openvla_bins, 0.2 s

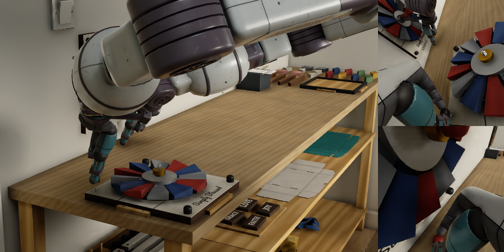R -181 31 1796, -47 80 37, 24 -29 93, 6, tips 22 37 153, 24 73 155, 9 54 85. L -208 103 1368, -24 93 28, 4 30 -95, 3, tips 21 -40 153, 25 -72 155, 8 -55 86. Base. Camera 531, 2 -96 -27

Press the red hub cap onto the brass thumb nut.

128 128 128 128 128 128 0 128 128 128 128 128 128 128 128 128 119 120 142 127 128 127 0 128 128 128 128 128 128 128 128 128 128 128 128
